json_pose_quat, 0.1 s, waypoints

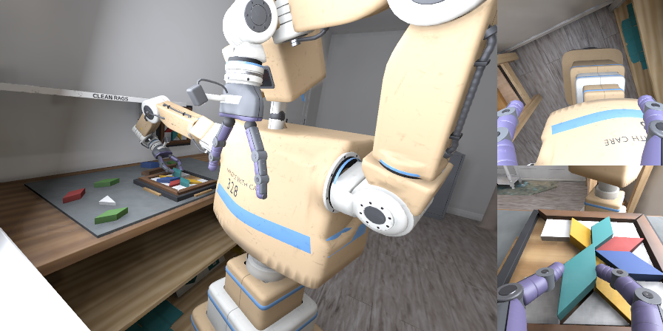R 71 -567 842, -30 81 -51, 94 35 0, 33, tips 0 -26 146, 0 24 147. L 227 97 1032, 0 0 -100, -1 -100 0, 126, tips 0 75 146, 0 -74 147. Base. Camera 449 401 1145, -62 -75 -24, -78 61 11
{"right": {"position": [0.071, -0.567, 0.842], "rotation": [0.408, -0.496, -0.713, -0.282], "gripper": 0.033, "thumb": [0.000, -0.026, 0.146], "index": [0.000, 0.024, 0.147]}, "left": {"position": [0.227, 0.097, 1.032], "rotation": [0.000, 1.000, -0.004, -0.001], "gripper": 0.126, "thumb": [0.000, 0.075, 0.146], "index": [0.000, -0.074, 0.147]}, "base": [0.000, 0.000, 0.000]}

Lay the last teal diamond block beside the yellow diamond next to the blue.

{"right": {"position": [0.072, -0.566, 0.833], "rotation": [0.412, -0.491, -0.714, -0.282], "gripper": 0.019, "thumb": [0.000, -0.018, 0.144], "index": [0.000, 0.015, 0.144]}, "left": {"position": [0.227, 0.096, 1.032], "rotation": [0.000, 1.000, 0.000, 0.000]}, "base": [0.000, 0.000, -0.001]}
